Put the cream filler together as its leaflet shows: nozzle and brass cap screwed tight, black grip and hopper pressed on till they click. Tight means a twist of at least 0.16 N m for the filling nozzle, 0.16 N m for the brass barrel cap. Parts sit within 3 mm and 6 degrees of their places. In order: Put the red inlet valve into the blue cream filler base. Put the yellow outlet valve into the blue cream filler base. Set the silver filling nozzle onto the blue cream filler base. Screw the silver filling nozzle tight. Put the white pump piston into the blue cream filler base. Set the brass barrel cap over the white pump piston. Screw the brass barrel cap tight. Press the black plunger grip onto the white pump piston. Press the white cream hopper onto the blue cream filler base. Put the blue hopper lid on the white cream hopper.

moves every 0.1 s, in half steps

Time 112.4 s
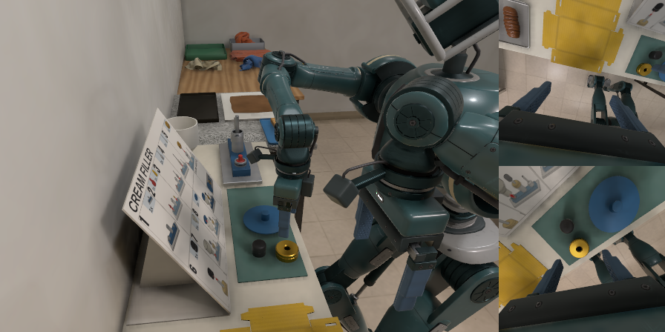C531 R521620394500600501532499595074e519557468 L542586329500600500489500599110e598562290

R503570479
R501550494
R500526500
hold
hold
hold
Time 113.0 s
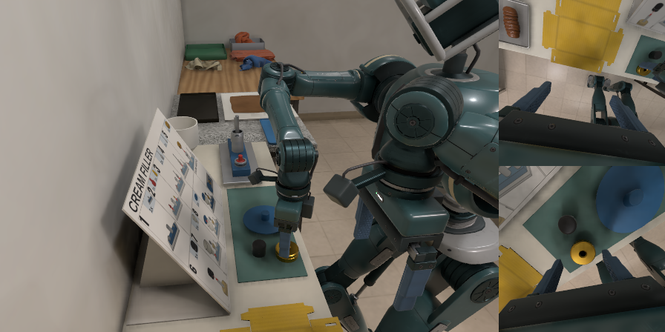C531 R521631391500600500532500595074e518563464 L542586329500600500489500599110e598562290

hold
R501516503499500502500
R500534504499500502491
R500544504
R499540502
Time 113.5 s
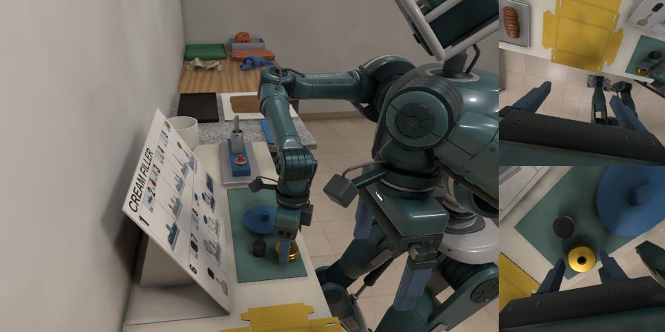C531 R521638392499600500532500595065e518566465 L542586329500600500489500599110e598562290

R500524500
hold
hold
R500500500500500500460
R500500500500500500460
R500500500500500500460
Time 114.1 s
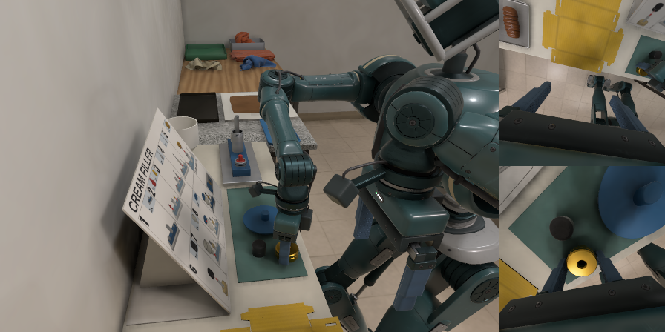C531 R521640392499600500532500595052e518568464 L542586329500600500489500599110e598562290

R500500500500500500460
R500500500500500500490
R500500500500500500490
R500500500500500500490
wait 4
R500482500498498499500
R500460500499498497500
R499430506501496498500
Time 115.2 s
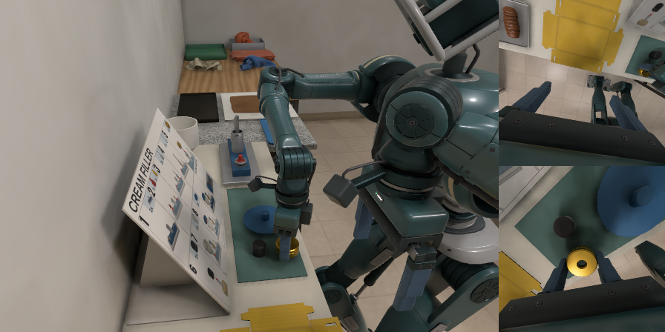C531 R521635392500600500531500595052e518566465 L542586329500600500489500599110e598562290

R497410514500492500500
R493402528500488500500
R488400542500488500500e504444546
R485410556500488500500
R481416570500488500500
